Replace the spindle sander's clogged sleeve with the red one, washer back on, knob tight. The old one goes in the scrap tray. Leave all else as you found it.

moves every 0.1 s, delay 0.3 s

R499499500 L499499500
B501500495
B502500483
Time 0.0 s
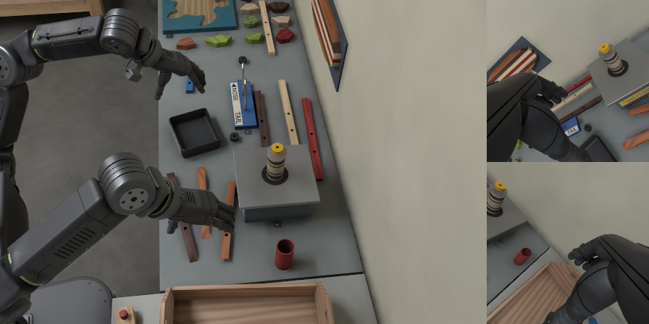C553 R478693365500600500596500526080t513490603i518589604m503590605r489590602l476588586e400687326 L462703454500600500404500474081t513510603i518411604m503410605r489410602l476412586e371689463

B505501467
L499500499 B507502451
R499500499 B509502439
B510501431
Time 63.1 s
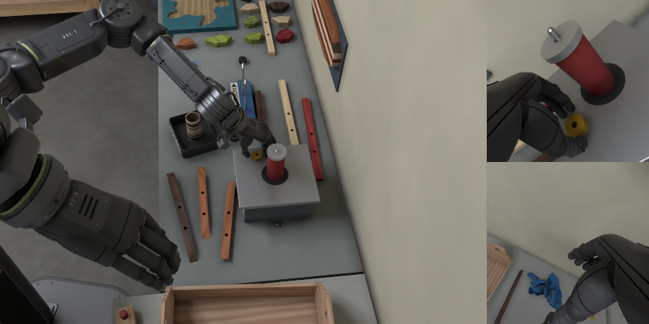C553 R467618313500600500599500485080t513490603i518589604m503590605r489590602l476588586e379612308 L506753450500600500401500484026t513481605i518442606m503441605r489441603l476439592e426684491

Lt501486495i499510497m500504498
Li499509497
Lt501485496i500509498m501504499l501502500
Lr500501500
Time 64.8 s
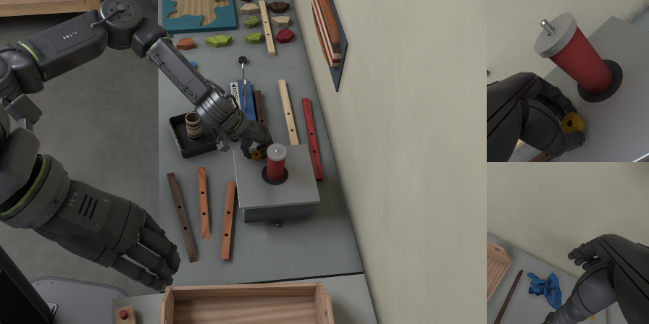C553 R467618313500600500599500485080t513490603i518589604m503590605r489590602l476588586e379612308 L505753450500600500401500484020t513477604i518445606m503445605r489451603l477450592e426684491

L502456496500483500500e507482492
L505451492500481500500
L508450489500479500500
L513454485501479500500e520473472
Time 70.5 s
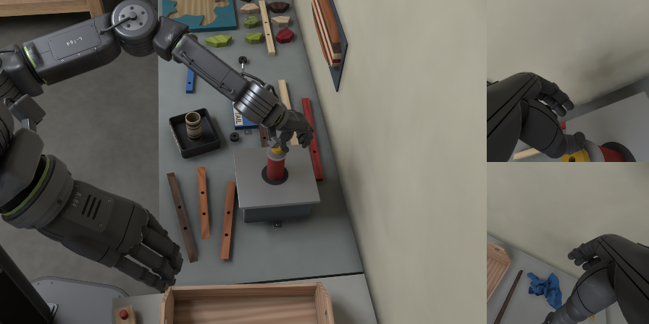C553 R467618312500600500599500485080t513490603i518589604m503590605r489590602l476588586e379612308 L524730437500600500409500458033t516480603i518435606m503435605r489434603l477432592e440667468

L503501521500498501500t493503500
L512501518500498500500t494498500
L519500507500498500500t495495500
L521500496500498500500t498492500
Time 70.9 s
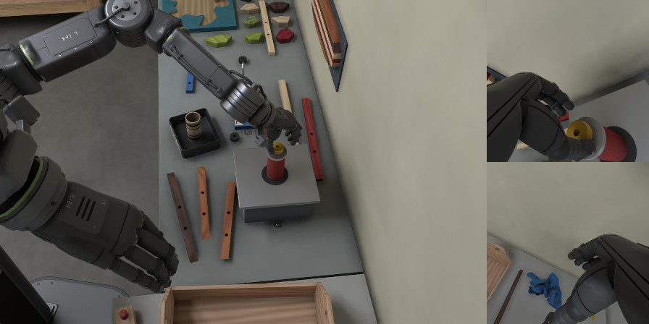C553 R466618312500600500599500485080t513490603i518589604m503590605r489590602l476588586e379612308 L520730441500600500410500455046t517494604i518435606m503435605r489434603l477432592e437667473

L515499484500498500500t501492500
L505499476500498499500t505493500
L492499476500498499500t507497501e504495489
L482500482501498499500t508503501
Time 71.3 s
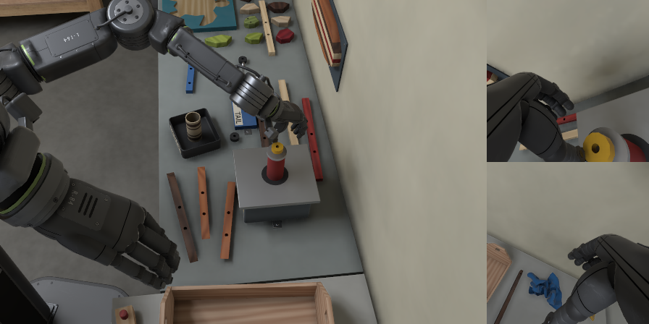C553 R467618313500600500599500485080t513490603i518589604m503590605r489590602l476588586e379612308 L526730444499600500412499453043t506490604i518435606m503435605r489434603l477432592e440669468

L477500494501497500500t505508501
L477500505t501510501
L483500515500498500500t498510501
L490500521499498500500t495508500
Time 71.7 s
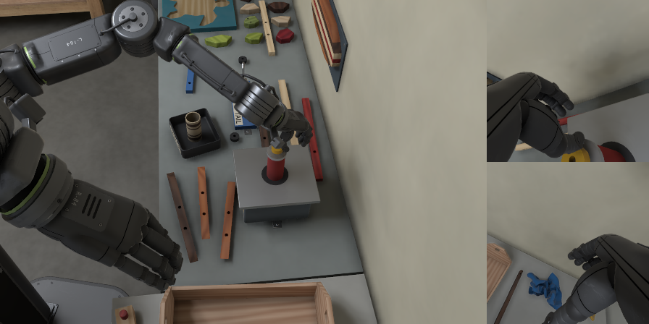C553 R467618312500600500599500485080t513490603i518589604m503590605r489590602l476588586e379612308 L525730437500600500413500451032t516479604i518435606m503435605r489434603l477432592e440667467

L501500522499498500500t493503500
L511500519500498500500t493498500
L519500508500498500500t495495500
L522500497500498500500t498493500
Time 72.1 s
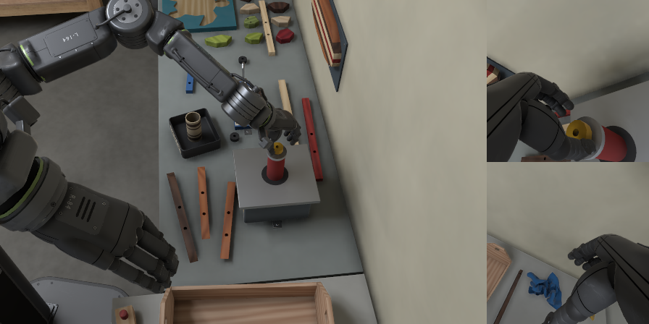C553 R466618312500600500599500485080t513490603i518589604m503590605r489590602l476588586e379612308 L519730441500600500414500449047t517494605i518435606m503435605r489434603l477432592e438667472

L516499485500498500500t501492500
L506499477500498500500t505493500e510499476
L493499476501498499500t507498500e505496487
L482500481501497499500t507503501e499493498
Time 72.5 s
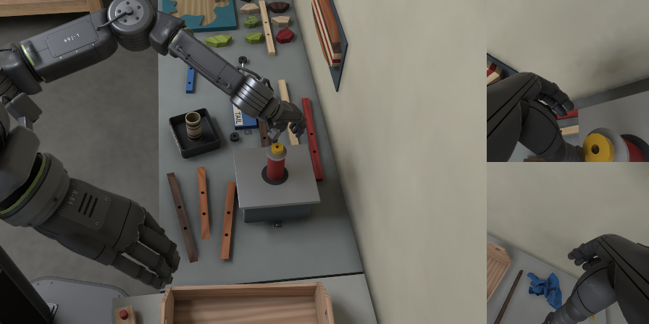C553 R467618313500600500599500485080t513490603i518589604m503590605r489590602l476588586e379612308 L525730445500600500415499447043t506490604i518435606m503435605r489434603l477432592e440669467

L477499492t505508501
L477499503500498500500t501510501
L483499507t498509501
Lt495507501
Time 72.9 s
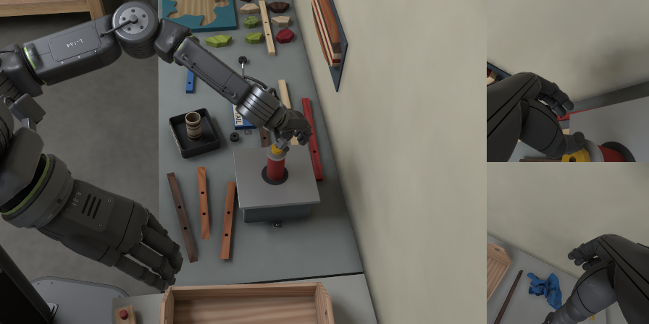C553 R467618312500600500599500485080t513490603i518589604m503590605r489590602l476588586e379612308 L524730438500600500417500445033t516480604i518435606m503435605r489434603l477432592e441667465

Lt494504500
Lt495501500
Lt496499500
Lt498497500
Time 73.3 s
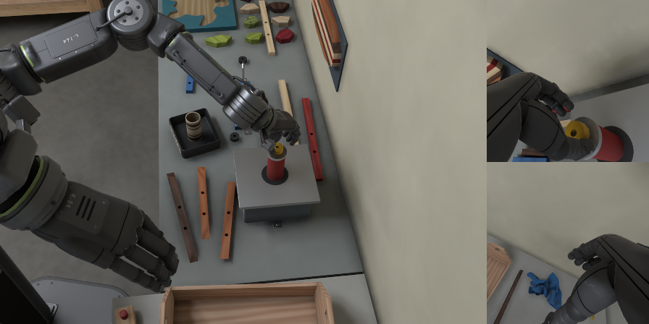C553 R466618313500600500599500485080t513490603i518589604m503590605r489590602l476588586e379612308 L519730439500600500417500444044t516491605i518435606m503435605r489434603l477432592e439666469

L497499498t500495500i500506500m500505500r500506500l500506500
L493499496t501501500i500512500m500511500r500512500l500512500
L492499495i500513500m500512500r500513500l500513500
L492500495t501502500m500511500r500506499l500511500
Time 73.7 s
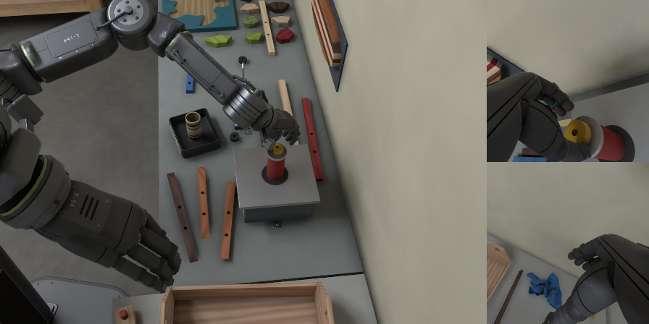C553 R467618313500600500599500485080t513490603i518589604m503590605r489590602l476588586e379612308 L519730439500600500417500444044t511491605i518435606m503435605r489434603l477432592e439666469

L494500496t501487498i500503498m500499499r501503499l501503500
Lt502472494i500509496m500501498r500502500l501501500
L497499498t503461487i499517492m501504496
Lt503468487i499519492m501507497r500501500
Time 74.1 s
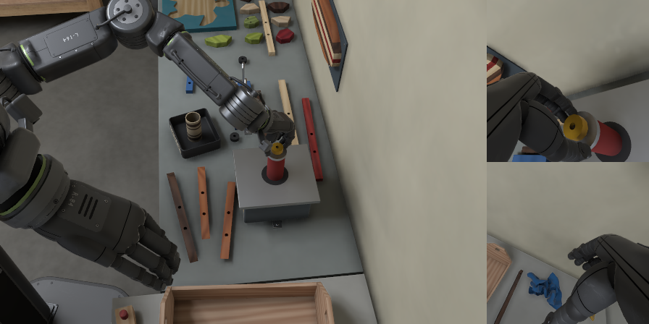C553 R467618313500600500599500485080t513490603i518589604m503590605r489590602l476588586e379612308 L517730438500600500417500444032t512492605i518446606m503448605r489447602l476447592e439666469

Lt504468486i499523491m500510497r500502500l500502500
Li499525490m500511497r500504500l500504500
Lt505468486r500504500l500504500
Lt505471488i500524491m501509497
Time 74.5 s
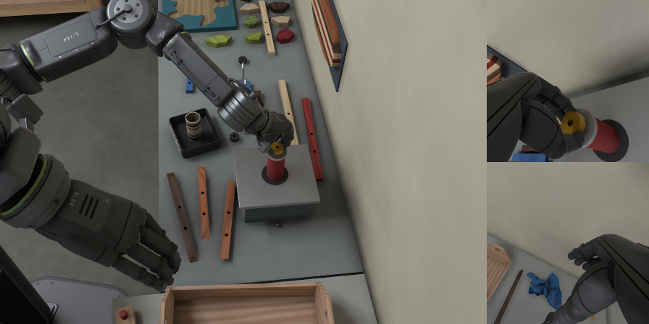C553 R467618313500600500599500485080t513490603i518589604m503590605r489590602l476588586e379612308 L517731437500600500417500444019t512477603i517445605m504446604r489448602l477446592e439666469

L498499499500502500500t505469486m501509496
L498499499500507500500t505470487i497522491
L498499499500513500500t505475491i498520492m500508497
L498499499500519500500t505474490
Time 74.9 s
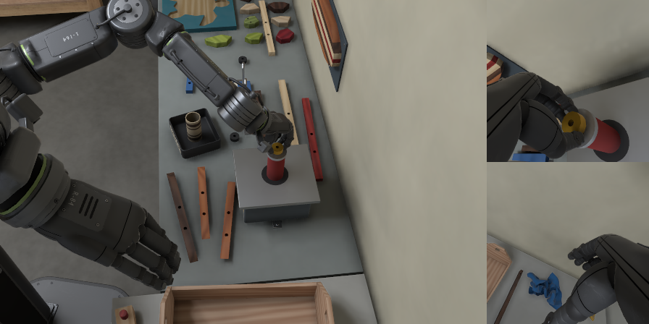C553 R467618313500600500599500485080t513490603i518589604m503590605r489590602l476588586e379612308 L517731438500600500417500444018t512477603i519446606m503447605r489452602l477451592e439666469

L498499499500523500500t505471487i497523490m500509496
L498499498500525500500t506469486m501510496e492501514
L498499499500525500500t506468485i497525489
L498499499500525500500
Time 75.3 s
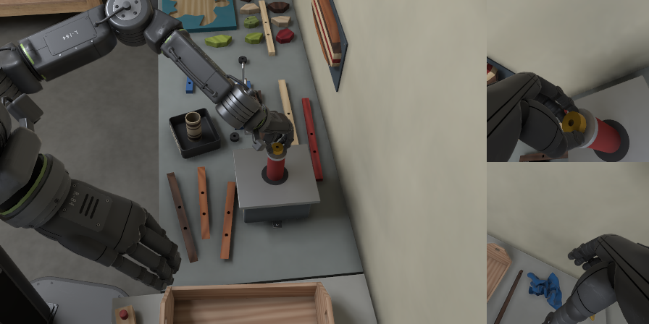C553 R467618313500600500599500485080t513490603i518589604m503590605r489590602l476588586e379612308 L517731438500600500410500457018t512477604i520446606m503447605r489452602l477451592e437666474

L498499499500525500500
L498499498499525500500
L498499498500525500500
L498499498500525500500
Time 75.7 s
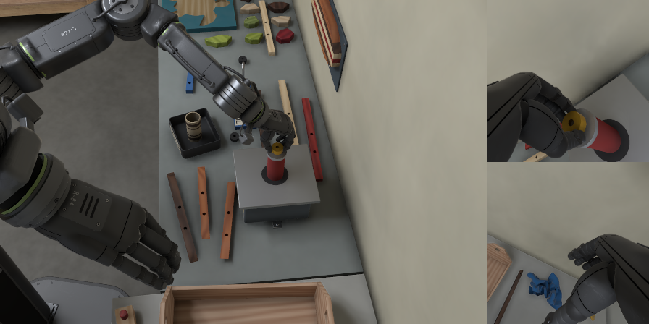C553 R467618313500600500599500485080t513490603i518589604m503590605r489590602l476588586e379612308 L517731438500600501401500485018t514477603i518445606m503448605r489452602l477451592e434667478

L498499499500525500500
L498499499500526500500e499507504
L498499499500526500500
L497499498500525500500
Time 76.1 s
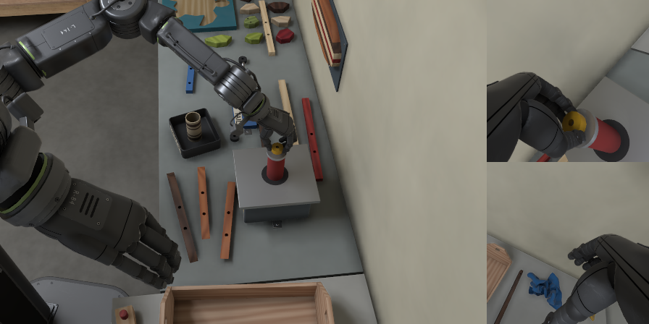C553 R467618313500600500599500485080t513490603i518589604m503590605r489590602l476588586e379612308 L517731438500600500401500514018t514477603i518446606m503448605r489452602l477451592e432669482

L497499498500525500500
L497499499500525500500
L497499499500525501500
L497499499500525501500
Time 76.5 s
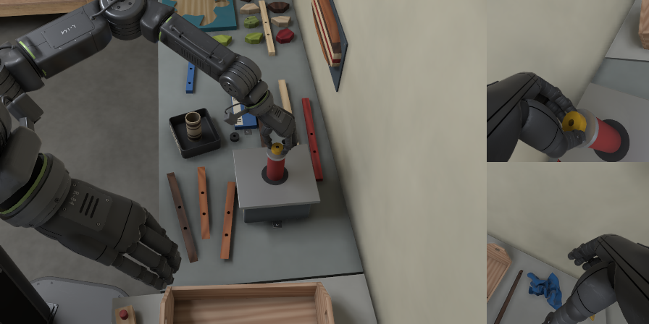C553 R467618313500600500599500485080t513490603i518589604m503590605r489590602l476588586e379612308 L517731438500600500409500542018t514477603i518446606m503448605r489452602l477451592e431672483

L497499498500525501500
L497499499500525500500
L497499499500524500500
L497499499500522500500t503468485i499526488
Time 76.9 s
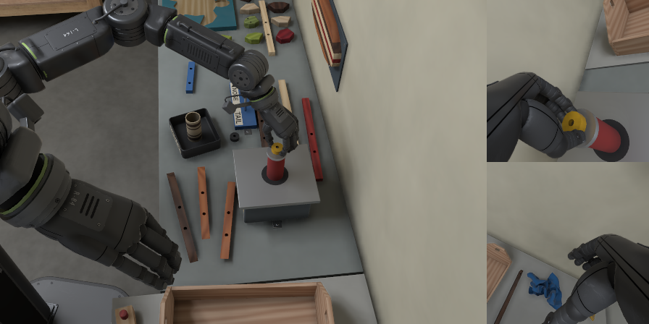C553 R467618313500600500599500485080t513490603i518589604m503590605r489590602l476588586e379612308 L517731438500600500425500567018t514477603i518445606m503448605r489452602l477451592e433677482

L497499499500516500500
L497499499500510500500
hold
hold
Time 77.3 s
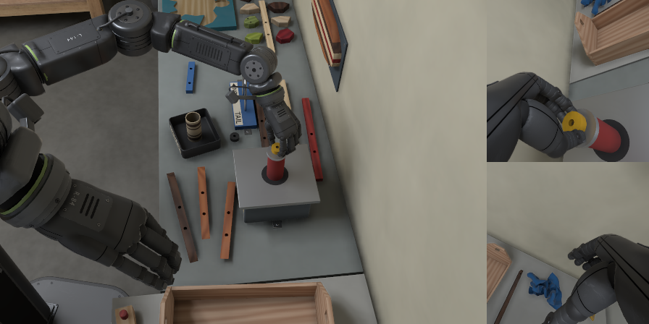C553 R467618313500600500599500485080t513490603i518589604m503590605r489590602l476588586e379612308 L517731437500600500446500584018t513477603i517446606m503448605r489452602l477451592e435680479

hold
hold
Lt502483495i500514496m500505498
L498498500t501500500i500501500m500501500
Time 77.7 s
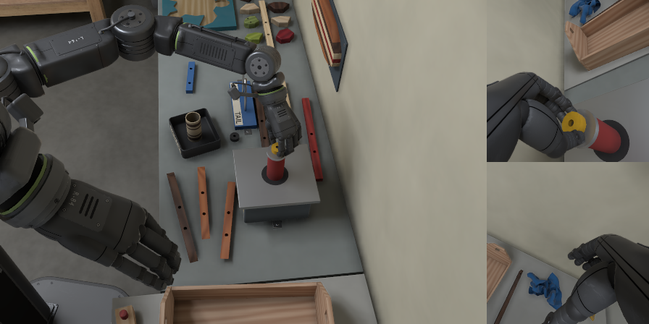C553 R467618313500600500599500485080t513490603i518589604m503590605r489590602l476588586e379612308 L517731437501600500451501587018t513477603i517446606m503448605r489452602l477451592e436681478

Lt500501500i500499500m500499500r500499500l500499500
Lt500501500i499499500m500498500r500498500l500498500
Lt500501499i500498499m500498499r500497500l500497500
L498500499500498500500t500502500i500498500m500497500r500496500l500496500
L498500499500489500500t500507500i500491499m501491500r500491500l500490500e497494504
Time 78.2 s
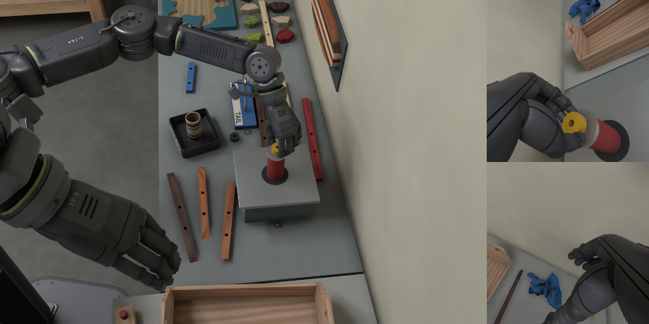C553 R467618313500600500599500485080t513490603i518589604m503590605r489590602l476588586e379612308 L517730437500600500451500587023t513480604i517443606m503446605r489452602l477450592e436681478

L498500499500477500500m501491500r500486500l500489501
L499499500500463500500t500504500i500495499l500489500
L498499500500453500500t500501501m500498500l500493500
L498499499500448500500e494471504
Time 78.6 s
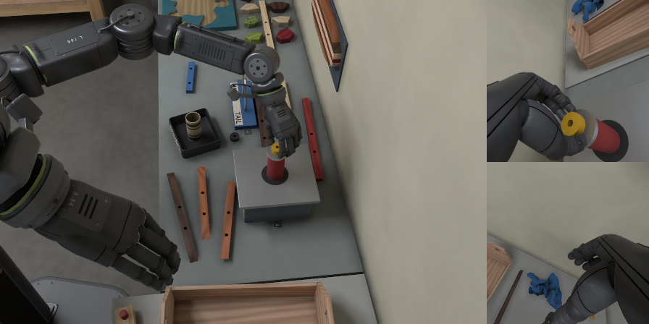C553 R467618313500600500599500485080t513490603i518589604m503590605r489590602l476588586e379612308 L517731437500600500442500582035t513485604i517436605m503438605r489442602l477441592e435679480

L498498498500446500500
L499498498499445499500
L500498499500445499500
L500498499500449499500
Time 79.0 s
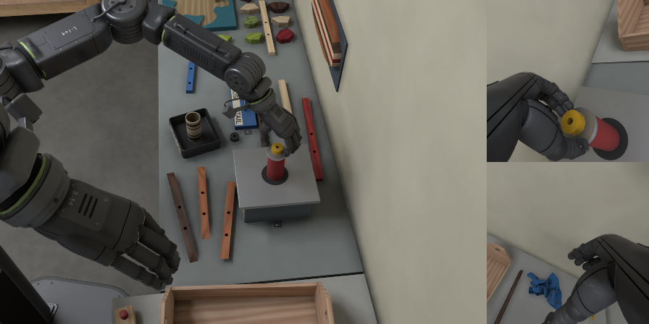C553 R467618313500600500599500485080t513490603i518589604m503590605r489590602l476588586e379612308 L517731438499600501407499538038t513486605i517435605m503436605r489436602l477434592e432671482

L500498500500456499500e514491475
L499499500500471499500
hold
hold
